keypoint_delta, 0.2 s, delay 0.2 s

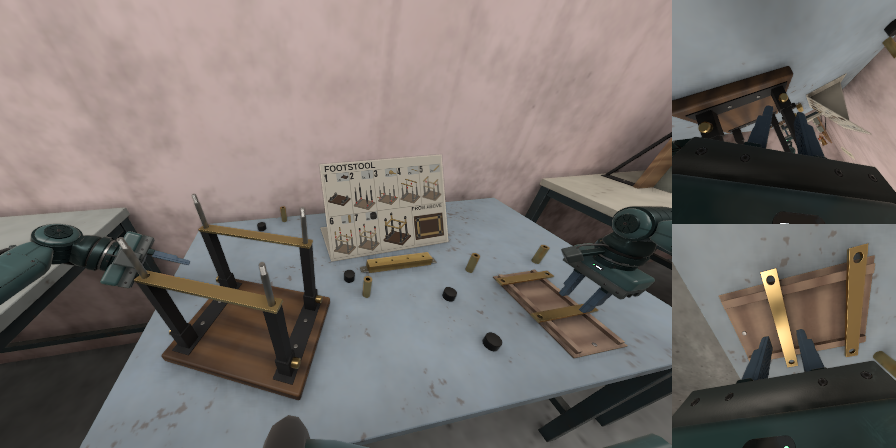R 552 434 336, 0 100 0, -18 0 98, 35. L -371 395 386, 79 57 23, 19 -57 80, 31. Base. Head -10 34. Camera 501, 0 56 83, 100 0 0

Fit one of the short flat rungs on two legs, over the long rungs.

R499537499499499499499500499 L500500500 E501500
